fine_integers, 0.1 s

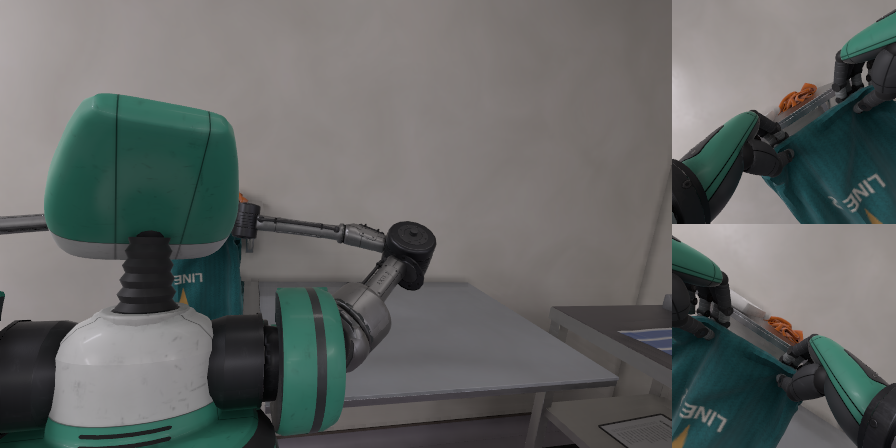R 557 -66 1128, 63 19 -76, 76 9 65, 2, tips 15 45 122, 23 61 126, 4 62 126, -13 59 121, -28 56 109. L 555 70 1128, 64 -19 -74, -74 10 -67, 1, tips 19 -44 122, 23 -61 126, 3 -59 126, -13 -52 122, -28 -54 109. Base. Camera -390 -103 1354, 95 -27 -19, -26 -96 9
55711,-6622,112791,17102,20023,8250,168,1494,4464,12166,2293,6088,12613,398,6176,12561,-1282,5941,12093,-2760,5584,10924,55527,6978,112826,-16784,20000,-8366,85,1925,-4373,12228,2279,-6060,12642,328,-5857,12553,-1260,-5187,12160,-2782,-5368,10876,0,0,0

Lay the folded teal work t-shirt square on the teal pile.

55622,-6616,110167,16662,19667,8584,0,1921,6869,10872,2019,4052,11776,438,5141,12105,-1253,5695,11997,-2754,5578,10924,55543,7036,110236,-16242,19714,-8732,0,1961,-6918,10840,1961,-4017,11767,428,-4797,12054,-1259,-5179,12158,-2781,-5364,10877,6,24,-3
